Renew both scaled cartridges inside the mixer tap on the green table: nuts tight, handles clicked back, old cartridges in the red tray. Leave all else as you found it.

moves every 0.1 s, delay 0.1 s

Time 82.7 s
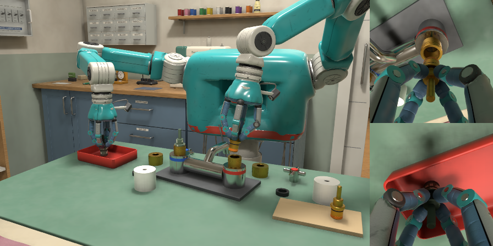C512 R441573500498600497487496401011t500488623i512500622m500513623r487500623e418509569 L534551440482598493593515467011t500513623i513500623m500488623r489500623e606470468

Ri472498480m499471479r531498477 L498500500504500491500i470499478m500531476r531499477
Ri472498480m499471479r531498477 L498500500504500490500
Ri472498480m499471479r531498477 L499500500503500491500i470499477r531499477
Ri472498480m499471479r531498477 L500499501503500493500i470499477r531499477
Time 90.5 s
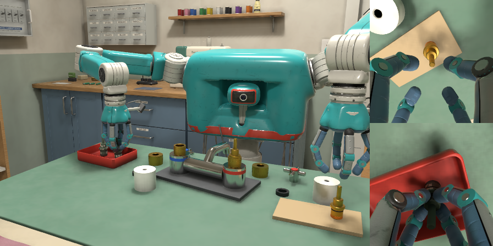C512 R454573492500600500487500401011t500489623i512500622m500514623r487500624e420512556 L578558402499600496598500478041t500527623i527500623m500473623r473500623e624485457

Rm499469477
Rm499469477 Le505506497
Rm499469478 Le509511495
Rm498469478 Le510514494
Rm498469478 L501499501e510515494
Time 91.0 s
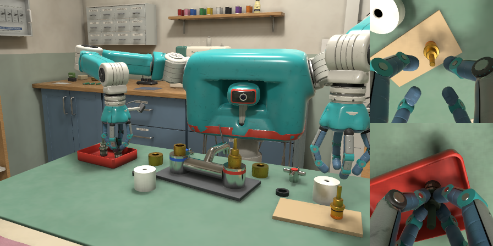C512 R454573492500600500487500401011t500489623i512500622m500514623r487500624e420511555 L578558402499600496598500478041t500527623i527500623m500473623r473500623e626487456

Rm498469478 Le510515495
Rm498469478 Le508515495
Rm498469478 Le508517495
Rt500516491i480500488m499478487r523500486 L500502500t500495500i495500500m500504500r504500500e507517496
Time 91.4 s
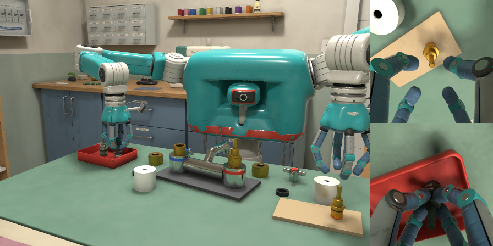C512 R454573492500600500487500401011t500489623i512500622m500514623r487500624e420511555 L578558402499600496597500478041t500527623i527500623m500473623r473500623e630494454

Rt500504499i495500498m500494498r506500498 L501514500
R500498500t500499500i501500500m500501500r499500500 L501524500t500495500i495500500m500504500r505500500
Rt500498500i502500500m500502500r498500500 L500527501t500495500i495500500m500505500r505500500
R500497501t500497499i503500499m500503499r497500499 L500525501t500495500i495500500r505500500
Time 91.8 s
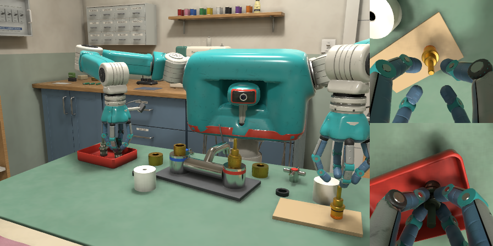C512 R454573492500600500487500401014t500488624i514500623m500515624r486500625e420511555 L578564401499600496598500478032t500522623i523500623m500477623r476500623e632500452

R500496501t500494499i505500499m500505499r495500499 L500518501t500495500i495500500m500505500r505500500
R500491501t500487499i513500500m500513499r487500499 L500510501t500495500i495500500m500505500r505500500
R500481501i513500501m500510500r489500499 L501504501t500495500i495500500m500505500r505500500
R500470500i508500501 Lt500495500i495500500m500505500r505500500
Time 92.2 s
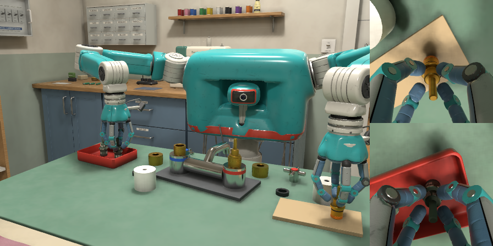C512 R453571492500600500487500401027t500480623i519500622m500521623r480500624e420511556 L578573401499600496597500478021t500516623i517500623m500482623r482500623e632504451

R500460500 Lt500495500i495500500m500505500r505500500
R500457501 Lt500500499i494500500m500501500r501500500
R500463501 Lt500497498i497500498m500504498r504500498
R501471500 Lt500488493i485500491m500516491r516500491
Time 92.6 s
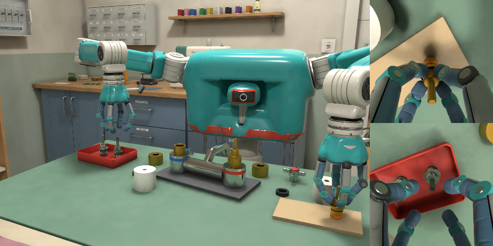C512 R453556492500600500487500401041t500473623i527500623m500527623r473500623e421505556 L578573401499600496597500478015t500513624i513500624m500484624r485500624e632504451

R501476499 Lt500482490i477500484m500524485r525500484
R503478497 L500494501t500484491i478500486r523500486
R505482494 L500480501
R506487493 L500464501
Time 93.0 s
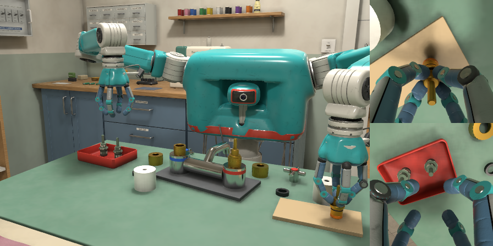C512 R454545491500600500487500401041t500473623i527500623m500527623r472500623e422501555 L578573401499600496597500478012t500511623i512500623m500486623r486500623e632504451

R504493496 L500451501t500484491i478500486m500523486r523500486
R501497499 L499445502t500482489i475500483m500526483r526500483
L494445506t500480487i473500480m500528480r528500480
L486451512t500479486i471500478m500530478r530500478
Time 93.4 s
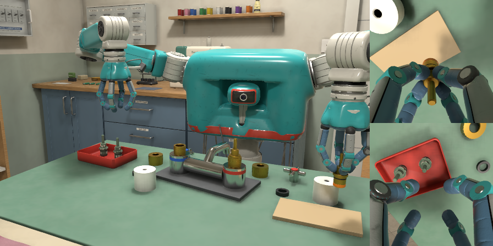C512 R456542489500600500487500401041t500473623i527500623m500527623r472500623e423500552 L578554401499600496597500478012t500511623i512500623m500486623r486500623e632496453

L475462520501501500500r530500479
L466473527501502500500m500530479
L461486532500502500500
L458495534500502500500
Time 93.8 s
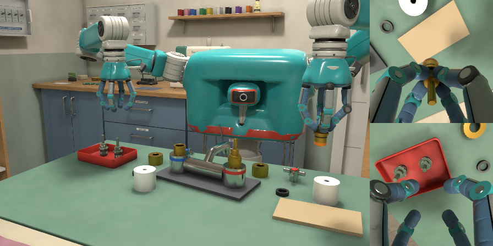C512 R455542489500600500487500401041t500473623i527500623m500527623r472500623e423500552 L568537409499600497597500476011t500511623i511500622m500486622r487500623e626488455

L457498535500503500500
L456498535500503500500
L457498535500502501500
L456499535500502501500
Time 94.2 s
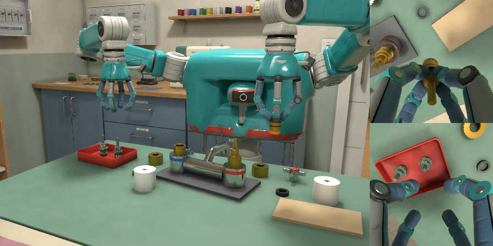C512 R455542489500600500487500401041t500473623i527500623m500527623r472500623e423500552 L549536424499600497596500473011t500511623i511500622m500486622r487500623e615486457

L457498535500503500500
L456498535500503500500e463495513
L456498535500502501500
L457499535500502501500
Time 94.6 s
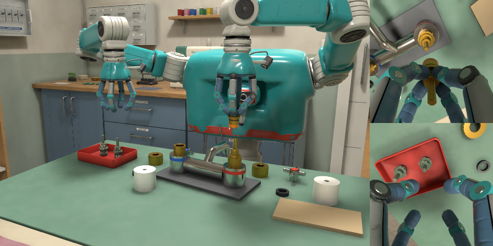C512 R455542489500600500487500401041t500473623i527500623m500527623r472500623e423501552 L530536439499600497595500469011t500511623i511500622m500486622r487500623e600484461

L457499534500503500500
L459499533
L464501530500502500500
L471507525500502501500
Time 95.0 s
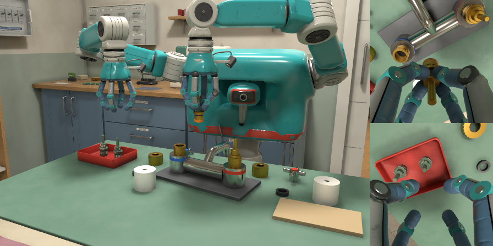C512 R455542489500600500487500401041t500473623i527500623m500527623r472500623e423500552 L511537454499600497594500466011t500511623i511500622m500486622r487500623e583485469

L479518518500502501500
L486528511
L494530505499501500500
L499526502
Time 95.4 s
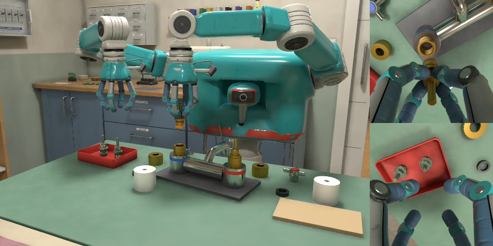C512 R455542489500600500487500401041t500473623i527500623m500527623r472500623e423500552 L501544462498600497593501464011t500511623i511500622m500486622r487500623e574490474

L501513500500501500500
hold
hold
L503499504
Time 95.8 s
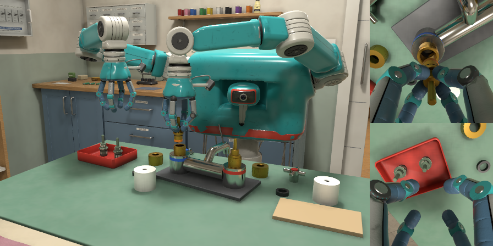C512 R455542489500600500487500401041t500473623i527500623m500527623r472500623e423501552 L501552462499600497593500462011t500511623i511500622m500486622r487500623e573493473

L504501506
L503504505
L501508502
L501511501
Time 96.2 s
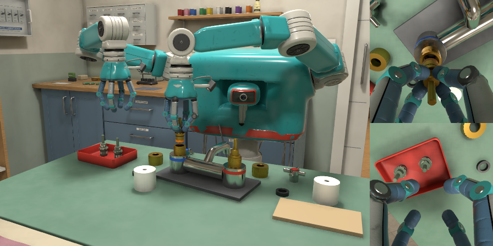C512 R455542489500600500487500401041t500473623i527500623m500527623r472500623e423500552 L502553464498600497593500462011t500511623i511500622m500486622r487500623e574493472

L501511501
L500511501
L500510501
L501505501
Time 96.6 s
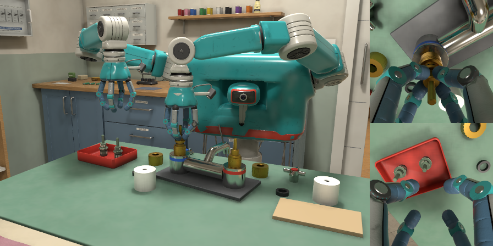C512 R455542489500600500487500401041t500473623i527500623m500527623r472500623e423501552 L502559463498600497593500462011t500511623i511500622m500486622r487500623e574495471

hold
hold
Rt500495500i504500500m500504500r496500500 L501500501t500484490i478500485m499523485r524500485
R502498499t500494500i506500500m500505500r495500500 Lt500494497i492500496m500509496r509500496
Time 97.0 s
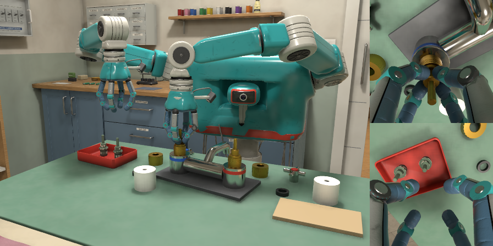C512 R455542489500600500487500401041t500473623i527500623m500527623r472500623e423500552 L502560463498600497593500462011t500511623i511500622m500486622r487500623e574496471

R508498490i505500500e505497489 L501498502t500501500i501500500m500499500r499500500
R515499479 L501494502t500502500i502500500m500498500r498500500
R521499468 L501481501t500503500i503500500m500497500r498500500
R524501462 L501468501t500504499i504500499m500497499r497500499
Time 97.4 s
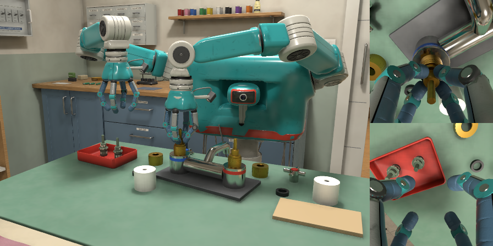C512 R459542484500600500487500401051t500467623i532500623m500532623r468500623e425500547 L502560464499600497593500462016t500513623i513500623m500484623r484500623e574496471

R526509461 L502464500500500500500t500512500i512500500m500489500r489500500
R524518465 L506468498t500517500i517500500m500484500r484500500
R518530473 L514476494501500500500i515500501m500487501
R512540482 L523485490t500508500
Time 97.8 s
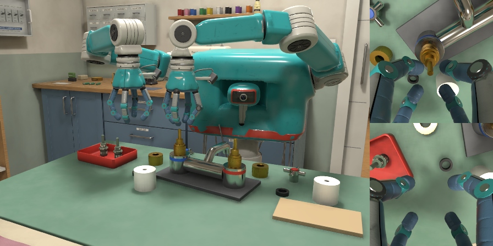C512 R469546467500600500487500401052t500467623i533500623m500532623r468500623e435503530 L503546463499600497593500462036t500525623i523500623m500475623r475500623e576490472

R507545491 L533493485m500497500
R503545498 L540497481501500499500
R501538501 L544498478
R501527501e499510500 L545499477
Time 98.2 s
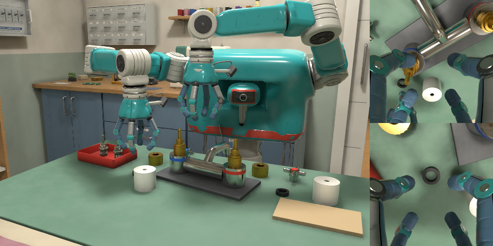C512 R472566462500600500487500401052t500467623i533500623m500532623r468500623e437513525 L516543456499600498593501462051t500532623i532500623m500468623r468500623e589486465

R501514501e499504501 L547499477500501499500
L547498478
R500499501 L546499478
L545501478501500500500
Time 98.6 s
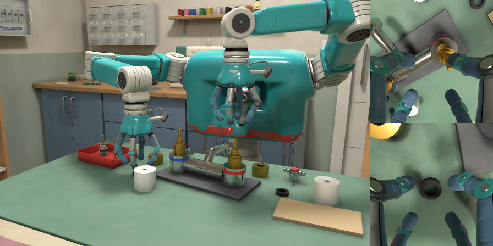C512 R473574462500600500487500401052t500467623i533500623m500532623r468500623e437516525 L536543446500600499592500461052t500532623i532500623m500468623r467500623e608484459

L544507478501501499500
L541516479
L532529484
L522540489
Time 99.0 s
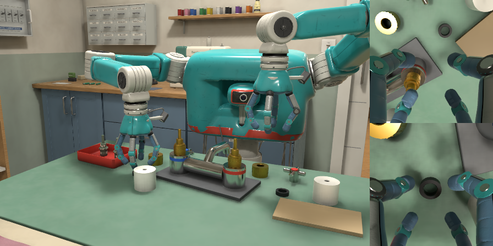C512 R473574462500600500487500401052t500467623i533500623m500532623r468500623e437516525 L555547436500600500592500460052t500532623i532500623m500468623r467500623e625487456

L512546495
L505546499
L501539500500501500500
L500529501
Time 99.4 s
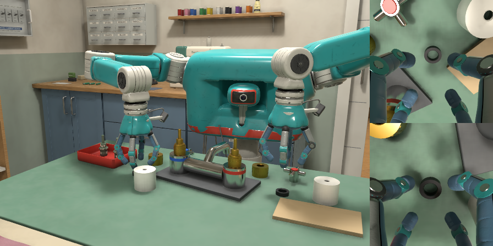C512 R473574462500600500487500401052t500467623i533500623m500532623r468500623e437516525 L562566433500600500592500461052t500533623i532500623m500468623r467500623e629496453

L500515501
hold
hold
hold
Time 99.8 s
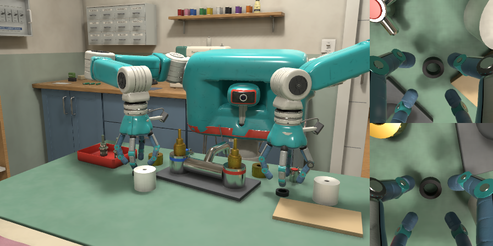C512 R473574462500600500487500401052t500467623i533500623m500532623r468500623e437516525 L562574433500600500591500460052t500533623i532500623m500468623r467500623e629500452

R500505501t500505500i495500500m500495500r505500500 L498504499t500496500i495500500m500505500r505500500
R500511501 L497511498
R500514501t500505500i495500500m500495500 L498514499t500496500i495500500m500505500r505500500
R501512501t500505500i495500500m500495500r505500500 L499513500t500496500i495500500m500505500r505500500
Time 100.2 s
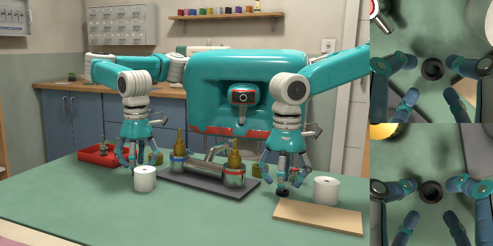C512 R472577462500600500487500401044t500471623i529500623m500529623r471500623e437517525 L561578432500600500591500460045t500529623i529500623m500471623r471500623e627501451

R501509501t500505500i495500500m500495500r505500500 L500509501t500496500i495500500m500505500r505500500
R500506501t500505500i495500500m500495500r505500500 L500505501t500496500i495500500m500505500r505500500
R500503501t500505500i495500500m500495500r505500500 L500502501t500496500i495500500m500505500r505500500
Rt500505500i495500500m500495500r505500500 Lt500496500i495500500m500505500r505500500
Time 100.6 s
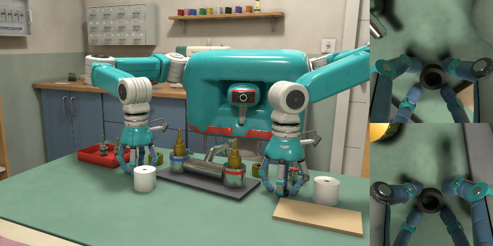C512 R473581462500600500487500401033t500477623i524500623m500523623r477500623e437519524 L560582432500600500591500460034t500524623i523500623m500477623r477500623e626504451

Rt500505500i495500500m500495500r505500500 Lt500496500i495500500m500505500r505500500
Rt500501500i495500500m500497500r505500500 Lt500496500i495500500m500505500r505500500
Rt500499500i494500500m500500499r500500499 Lt500501500i499500500m500503500r500500499
Rt500506497i492500496m500491496r509500496 Lt500495498i491500496m500509496r509500496
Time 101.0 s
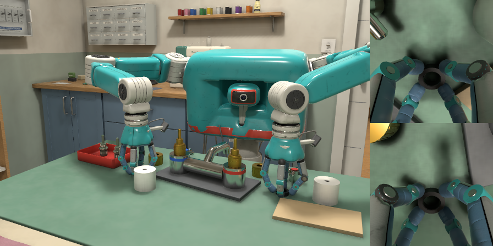C512 R473581462500600499487499401028t500480624i520500624m500521624r479500624e437519525 L561582433500600500591500460027t500521623i520500624m500481624r480500624e626504451

Rt500513494i484500492m500483492r517500492 Lt500488494i482500491m500517491r518500491
R499499501t500518491i478500487m500477488r524500488 L500497500t500484492i477500487m500522487r523500488
R499485501t500516492r523500488 L500484500
R500469501 L500468501
